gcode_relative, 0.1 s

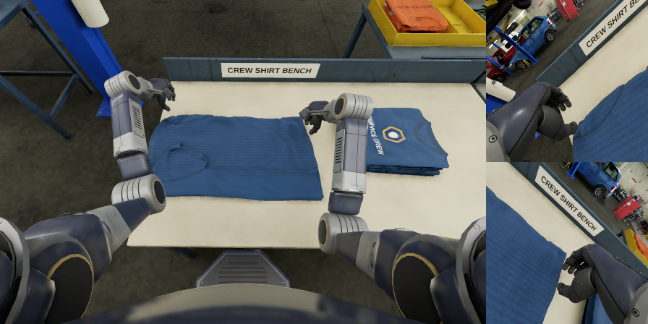R 574 -239 106, 0 1 -100, 100 9 0, 27, tips 15 26 124, 21 68 125, 4 68 125, -12 68 122, -28 70 109. L 684 277 112, 13 -3 -99, -98 17 -14, 31, tips 15 -24 124, 21 -70 126, 4 -70 125, -12 -70 121, -28 -73 109. Base. Head 0 60. Camera 100 0 685, 50 0 -87, 0 -100 0

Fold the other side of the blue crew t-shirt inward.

T1 G91 G1 X12.9 Y2.1 Z-4.4 A0.0 B-0.7 C0.0 S35.4
T2 G91 G1 X1.0 Y-0.3 Z-4.8 A0.0 B0.0 C0.9 S36.2
